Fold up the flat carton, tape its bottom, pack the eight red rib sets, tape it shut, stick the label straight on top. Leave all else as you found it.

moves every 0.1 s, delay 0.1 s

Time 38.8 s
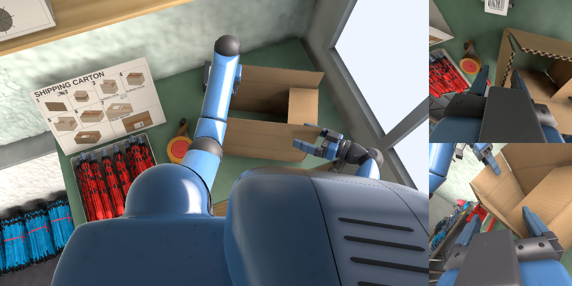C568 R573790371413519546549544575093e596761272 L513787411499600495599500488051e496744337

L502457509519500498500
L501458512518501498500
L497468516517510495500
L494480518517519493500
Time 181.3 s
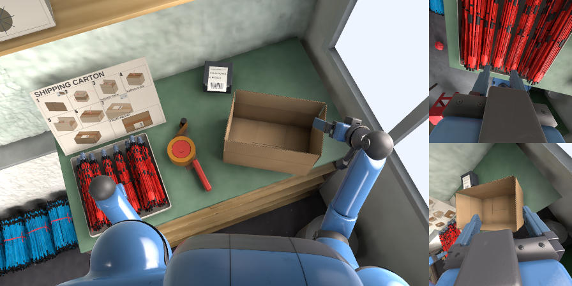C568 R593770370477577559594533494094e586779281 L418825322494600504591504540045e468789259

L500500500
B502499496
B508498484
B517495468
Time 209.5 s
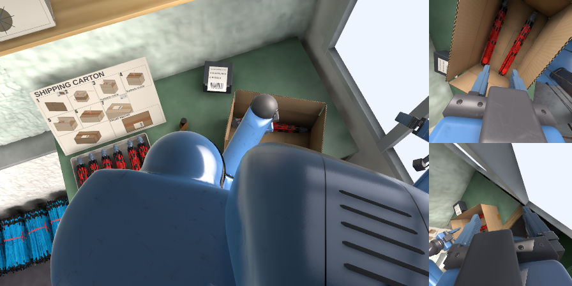C568 R644745359496577563588533466094e610754276 L542794382510597521514520403047e496763306

L439487494499470501500
L438494493498470501500
L437501492497471501500
L438508491497472500500
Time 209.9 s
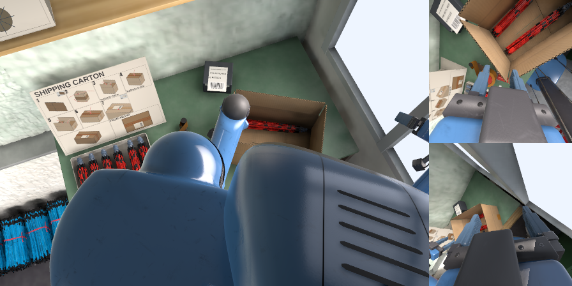C568 R644745359496577563588533466094e610754276 L515788379500598522556518419047e490764298

L439514490497473499500
L442520488497473497500
L444525486497473496500
L447530485497473496500
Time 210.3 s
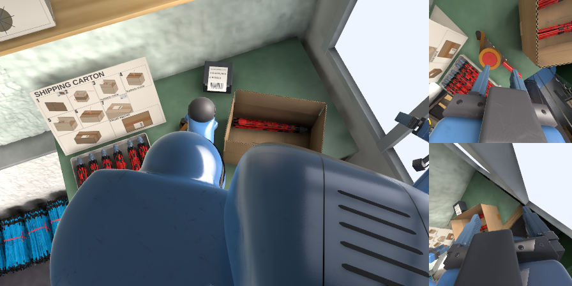C568 R644745359496577563588533466094e610754276 L488794375495599516584512448047e489764291

L450533484498474495500
L452534482499474495500
L454536480500473496500
L455536479501473497500
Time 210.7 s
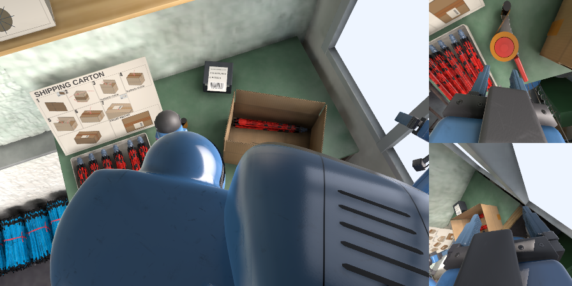C568 R644745359496577563588533466094e610754276 L468806370498599511598504480047e492764288

L457534479501474498500
L460529481501477500500
L465523485500481501500
L479513491500489501500
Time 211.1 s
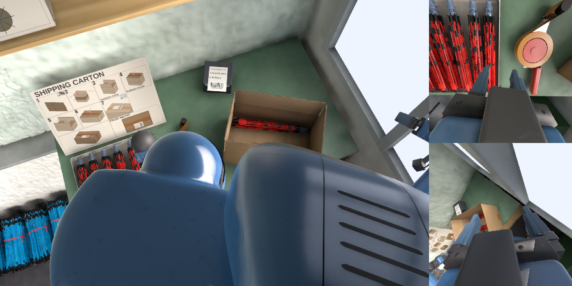C568 R644745359496577563588533466094e610754276 L447822360498599512597499523047e495764288

hold
hold
hold
L500513502
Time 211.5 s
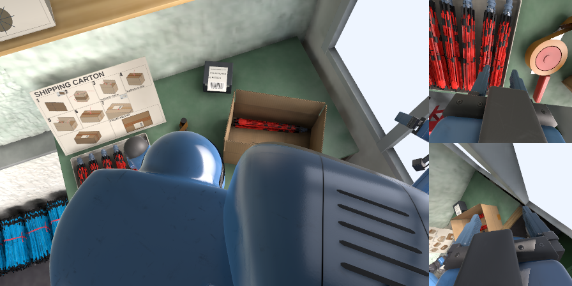C568 R644745359496577563588533466094e610754276 L442825358496599512595500532047e495764289

L500526505500499500500
L500530506
L500529505
L500526503
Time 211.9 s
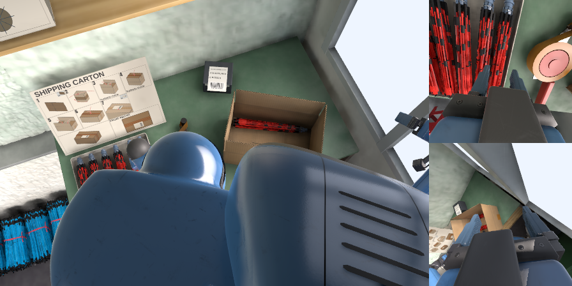C568 R644745359496577563588533466094e610754276 L442835360496599511594500533047e493764291

L500521500
L495512498
L490503496
L488500495
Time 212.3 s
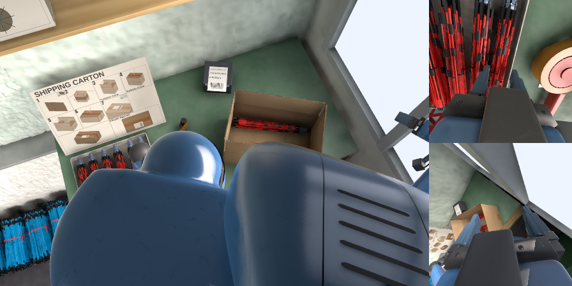C568 R644745359496577563588533466094e610754276 L441844360496599511594500533047e491764293

L490500496
L498500499
L506502502
L507508502
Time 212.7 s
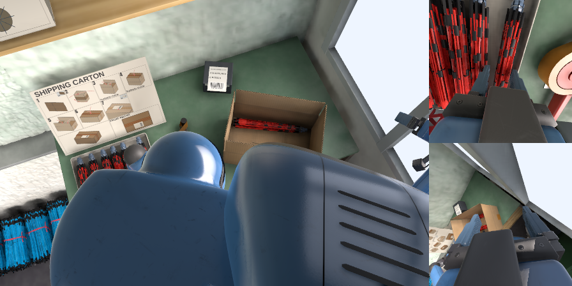C568 R644745359496577563588533466094e610754276 L437844359496599512594500533047e491764294

L503513501
L500514501
L500514500
L500508500
